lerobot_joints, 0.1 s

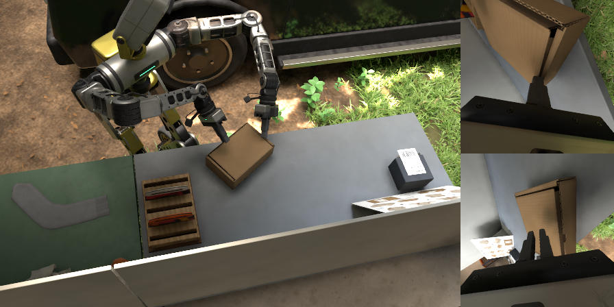R joints 120 3 -113 103 69 -71 17, 484 48 912, 71 1 -70, -70 0 -71, 11. L joints 97 58 -102 96 108 -38 36, 561 195 868, 48 -55 -68, 5 79 -61, 0. Torso joints 272. Base. Camera 993 -538 2146, -32 39 -87, 72 70 5
{"right_j1.pos": 120.3, "right_j2.pos": 3.0, "right_j3.pos": -112.5, "right_j4.pos": 103.4, "right_j5.pos": 68.9, "right_j6.pos": -71.3, "right_j7.pos": 17.0, "right_grip.pos": 10, "left_j1.pos": 97.0, "left_j2.pos": 58.4, "left_j3.pos": -102.3, "left_j4.pos": 95.8, "left_j5.pos": 107.9, "left_j6.pos": -37.8, "left_j7.pos": 35.8, "left_grip.pos": 0, "t1.pos": 271.5, "forward.pos": 0.0, "left.pos": 0.0, "turn_left.pos": 0.0}

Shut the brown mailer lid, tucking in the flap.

{"right_j1.pos": 118.0, "right_j2.pos": 2.1, "right_j3.pos": -114.2, "right_j4.pos": 101.8, "right_j5.pos": 67.0, "right_j6.pos": -70.5, "right_j7.pos": 17.3, "right_grip.pos": 0, "left_j1.pos": 96.4, "left_j2.pos": 57.7, "left_j3.pos": -103.0, "left_j4.pos": 95.1, "left_j5.pos": 107.4, "left_j6.pos": -37.7, "left_j7.pos": 36.0, "left_grip.pos": 0, "t1.pos": 270.9, "forward.pos": -0.1, "left.pos": 0.1, "turn_left.pos": 0.0}
